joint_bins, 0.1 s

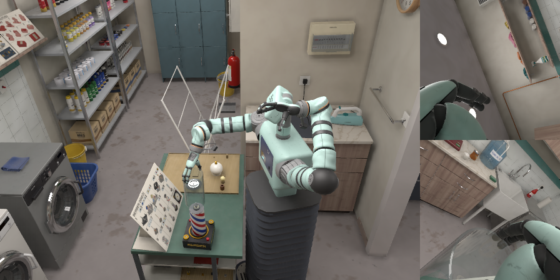R joints 79 30 -44 103 100 -106 69, 436 36 1318, 0 -1 -100, 71 70 0, 81, tips 12 -14 101, 18 94 101, 3 93 104. L joints 159 93 -53 127 138 -132 53, 156 258 1711, 81 54 -21, -58 69 -44, 81, tips 13 10 103, 18 -89 104, 3 -90 105. Torso joints 449. Base. Camera 511 1226 2340, -11 -81 -57, -98 18 -6

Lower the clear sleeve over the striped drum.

128 129 129 127 129 128 127 252 128 128 128 128 128 128 128 128 128 128 126 128 125 127 127 127 255 128 128 128 128 128 128 128 128 128 125 128 128 128
